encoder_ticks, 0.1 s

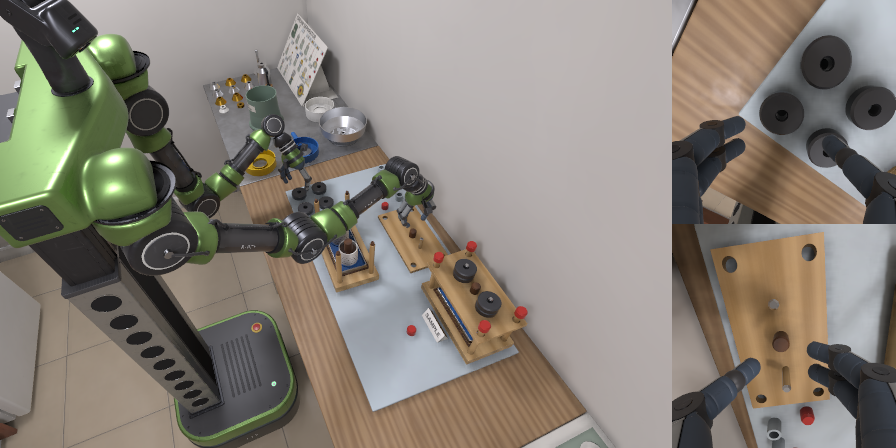R joints -15 44 57 -14 -64 -158, 759 -64 112, -2 0 -100, -100 9 2, 43, tips 0 -31 145, 12 30 147, -12 30 147. L joints 20 2 116 41 -104 116, 470 291 85, 0 0 -100, 53 -85 1, 72, tips 0 45 146, 12 -44 147, -12 -44 147. Torso joints 616. Base. Camera 230 -763 1085, 22 61 -76, 92 -38 -4
1877,2546,2693,1886,1323,251,43,0,-31,145,12,30,147,-12,30,147,2281,2071,3362,2511,869,3371,72,0,45,146,12,-44,147,-12,-44,147,616,0,0,2048

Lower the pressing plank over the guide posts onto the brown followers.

1878,2554,2651,1898,1371,236,43,0,-31,145,12,29,147,-12,30,147,2287,2074,3332,2505,889,3347,72,0,45,145,12,-45,147,-12,-44,147,616,0,0,2048
